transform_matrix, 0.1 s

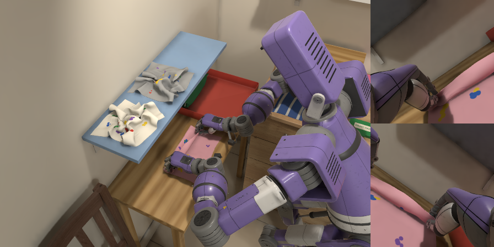R 550 -33 24, 52 4 -85, 85 7 52, 0, tips 18 43 122, 21 56 123, 5 47 125, -13 49 122. L 556 183 22, 52 4 -85, -85 -7 -52, 0, tips 17 -45 122, 22 -58 126, 4 -52 123, -12 -51 122. Base. Camera 37 833 1168, 38 -56 -73, -85 -53 -4
right matrix: -0.079 0.849 0.522 0.550 0.997 0.067 0.042 -0.033 0.001 0.524 -0.852 0.024; gripper: 0.000; thumb: 0.018 0.043 0.122; index: 0.021 0.056 0.123; middle: 0.005 0.047 0.125; ring: -0.013 0.049 0.122
left matrix: 0.082 -0.850 0.521 0.556 -0.997 -0.069 0.044 0.183 -0.001 -0.523 -0.852 0.022; gripper: 0.000; thumb: 0.017 -0.045 0.122; index: 0.022 -0.058 0.126; middle: 0.004 -0.052 0.123; ring: -0.012 -0.051 0.122
base: 0.000 0.000 0.000

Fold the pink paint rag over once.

right matrix: -0.079 0.895 0.438 0.547 0.997 0.068 0.039 -0.033 0.005 0.440 -0.898 0.026; thumb: 0.016 0.046 0.121; index: 0.021 0.055 0.123; middle: 0.004 0.050 0.124; ring: -0.013 0.054 0.122
left matrix: 0.082 -0.895 0.438 0.551 -0.997 -0.073 0.036 0.183 0.000 -0.439 -0.898 0.025; thumb: 0.016 -0.048 0.120; index: 0.020 -0.051 0.123; middle: 0.004 -0.055 0.124; ring: -0.012 -0.056 0.122
